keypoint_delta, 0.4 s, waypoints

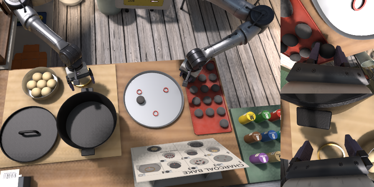R -226 986 438, 17 91 -38, -92 0 -40, 94. L 310 1009 508, 0 100 0, -83 0 56, 42. Base. Camera 1075, 6 93 37, 100 -6 0

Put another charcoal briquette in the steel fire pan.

R500500500 L378505402500500475500500525 B500500500
